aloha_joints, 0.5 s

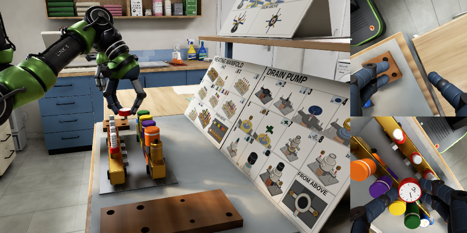R joints -41 9 111 -39 -105 -121, 451 9 170, -1 1 -100, -82 57 1, 29, tips 0 -23 145, 12 24 146, -12 23 147. L joints 27 -3 125 -20 -86 -152, 410 431 163, 0 0 -100, 51 86 0, 60, tips 0 39 145, 12 -38 147, -12 -38 147. Torso joints 736. Base. Camera 404 -755 377, 23 93 -30, 97 -25 -2
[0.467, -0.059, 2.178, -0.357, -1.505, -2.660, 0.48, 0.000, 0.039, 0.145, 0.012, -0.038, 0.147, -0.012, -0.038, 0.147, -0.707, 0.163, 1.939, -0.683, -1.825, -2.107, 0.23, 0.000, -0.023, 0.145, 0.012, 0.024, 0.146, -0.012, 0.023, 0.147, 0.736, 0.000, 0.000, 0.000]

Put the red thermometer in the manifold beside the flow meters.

[0.468, -0.060, 2.179, -0.356, -1.506, -2.660, 0.48, 0.000, 0.039, 0.145, 0.012, -0.038, 0.147, -0.012, -0.038, 0.147, -0.956, 0.338, 1.672, -0.724, -1.899, -1.866, 0.12, 0.000, -0.011, 0.141, 0.012, 0.014, 0.144, -0.012, 0.014, 0.144, 0.735, 0.000, 0.000, 0.000]
